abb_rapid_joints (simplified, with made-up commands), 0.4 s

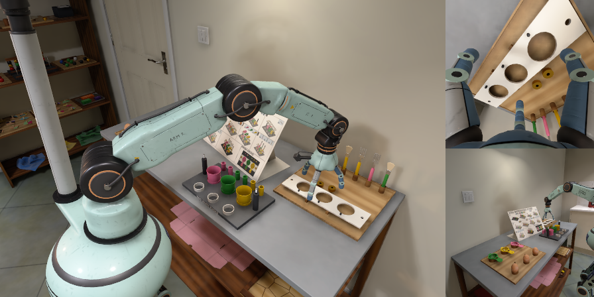R joints 25 59 56 3 61 -35, 595 -277 900, -1 0 -100, 99 17 -1, 142, tips 0 -80 146, 69 40 147, -69 40 147. Torso joints 309. Base. Camera -199 -613 1596, 58 60 -55, 71 -70 -2
MoveAbsJ [24.6,58.6,56.5,2.6,60.6,-35.4], v10, fine, tool0;
g_MoveTo 142.1;
Set_thumb [0.0,-79.9,146.3];
Set_index [68.8,39.6,146.7];
Set_middle [-68.8,39.8,146.9];
Set_torso [308.9];
Set_base [0.0,0.0,0.0];

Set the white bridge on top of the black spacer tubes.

MoveAbsJ [24.8,65.2,44.4,2.3,66.0,-25.1], v150, fine, tool0;
Set_thumb [0.0,-79.8,146.3];
Set_index [68.8,39.4,146.8];
Set_middle [-69.0,40.0,146.8];
Set_base [0.0,-0.2,0.0];
